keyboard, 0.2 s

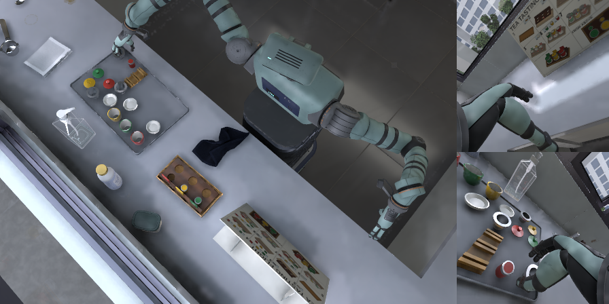R -416 1390 952, 0 100 0, -89 0 -45, 41, tips 13 13 105, 18 66 105, 3 66 105. L 548 1334 211, -1 100 0, 40 0 92, 81, tips 13 10 103, 18 -89 104, 3 -89 105. Base. Camera 1479, 2 94 34, 100 -2 0

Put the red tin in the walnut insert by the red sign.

R> d1 s2 x1
